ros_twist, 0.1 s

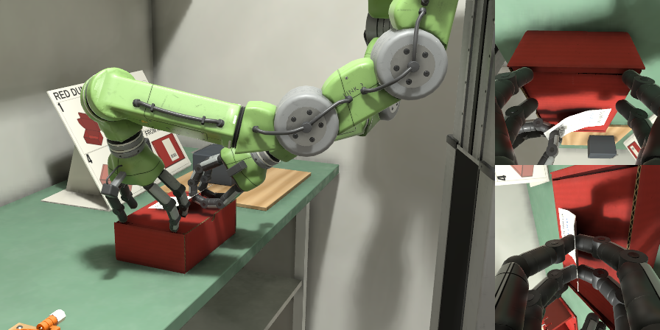R 434 -16 111, 75 -31 -59, -53 25 -81, 0, tips 18 -7 145, 18 4 144, -18 5 144, -18 -5 144. L 514 71 98, -17 -39 -91, 92 -39 -1, 91, tips 18 53 147, 18 -53 147, -18 -53 146, -18 53 147. Base. Camera 321 1144 489, 2 -96 -27, -100 -2 1

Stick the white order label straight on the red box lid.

right_twist: {linear: {x: -0.007, y: -0.001, z: -0.053}, angular: {x: 0.27, y: 0.61, z: -0.02}}
right_gripper: {position: 0.000}
right_thumb: {thumb_x: 0.000, thumb_y: -0.057, thumb_z: 0.039}
right_index: {index_x: 0.000, index_y: 0.069, index_z: 0.041}
right_middle: {middle_x: 0.000, middle_y: 0.076, middle_z: 0.052}
right_ring: {ring_x: 0.000, ring_y: -0.069, ring_z: 0.052}
left_twist: {linear: {x: 0.000, y: 0.000, z: 0.000}, angular: {x: 0.00, y: 0.00, z: 0.00}}
left_gripper: {position: 0.090}
left_thumb: {thumb_x: 0.000, thumb_y: 0.000, thumb_z: 0.000}
left_index: {index_x: 0.000, index_y: 0.000, index_z: 0.000}
left_middle: {middle_x: 0.000, middle_y: 0.000, middle_z: 0.000}
left_ring: {ring_x: 0.000, ring_y: 0.000, ring_z: 0.000}
cmd_vel: {linear: {x: 0.000, y: 0.000}, angular: {z: 0.00}}
